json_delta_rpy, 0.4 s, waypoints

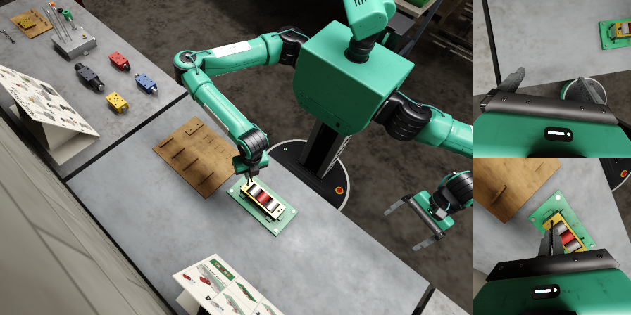R 516 -34 120, -1 0 -100, -87 49 1, 4. L 359 439 196, 49 -15 -86, -31 -95 -1, 110. Base. Camera 917 256 1084, -38 -33 -86, -69 72 2

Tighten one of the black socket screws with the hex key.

{"right": {"position": {"x": -0.3, "y": -0.4, "z": -0.8}, "rotation": {"roll": 0.0, "pitch": -0.1, "yaw": -11.5}, "grip": 0.00}, "left": {"position": {"x": -0.1, "y": -0.1, "z": 0.0}}}
